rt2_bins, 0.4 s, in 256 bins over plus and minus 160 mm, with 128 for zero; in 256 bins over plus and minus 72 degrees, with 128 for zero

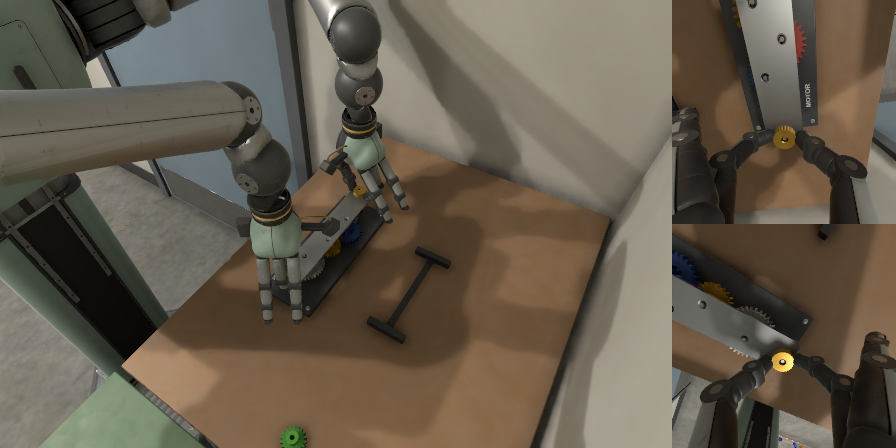R 454 158 927, 1 0 -100, 55 -83 0, 20, tips 0 -21 145, 23 92 138, 0 17 146, -23 90 140. L 457 392 926, 0 1 -100, -97 22 0, 20, tips 0 20 145, 23 -94 136, 0 -17 146, -23 -94 136. Base. Camera 783 -139 1527, -39 53 -75, 83 55 -5

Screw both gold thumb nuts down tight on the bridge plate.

0 128 128 128 128 129 42 244 128 128 128 128 123 131 128 128 128 128 126 129 127 128 128 128 129 39 243 128 128 128 128 134 131 128 128 128 128 131 130 128 128 128
